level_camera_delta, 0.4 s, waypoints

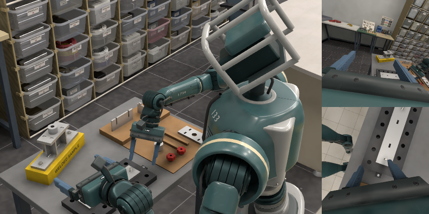R -64 1051 1324, -19 90 -39, -98 -13 17, 68. L -197 762 912, -68 18 71, 72 -3 70, 110. Base. Camera 1124, 0 54 84, 100 0 0

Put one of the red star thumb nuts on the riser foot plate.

R574503560536459493500 L500500500 B500500500
